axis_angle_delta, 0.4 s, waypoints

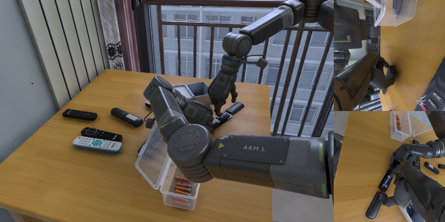R 466 -116 48, -6 -29 -96, 18 94 -29, 40, tips 15 8 117, 15 82 117, 6 43 74, -10 40 66, -21 39 60. L 491 -21 13, -11 -64 -76, 98 -18 0, 17, tips 11 -25 124, 14 -69 125, 7 -45 62, -10 -43 55, -22 -42 51. Base. Camera 174 596 573, 51 -64 -58, -81 -59 -5

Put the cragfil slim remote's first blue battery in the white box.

right position: 0.4 1.7 0.1; rotation: -0.94 0.34 -0.06 0.9; gripper: 3.4; thumb: 0.0 0.1 0.0; index: 0.1 -1.0 0.0; middle: 0.0 0.0 0.0; ring: -0.1 0.0 0.0; little: 0.0 0.0 0.0
left position: 0.0 0.2 -0.5; rotation: 0.99 -0.15 -0.01 0.5; gripper: 0.2; thumb: 0.9 -4.0 -1.7; index: 0.8 3.9 -1.8; middle: 0.0 0.1 0.1; ring: 0.0 0.0 0.0; little: 0.0 0.0 0.0
base: 0.0 0.0 0.0
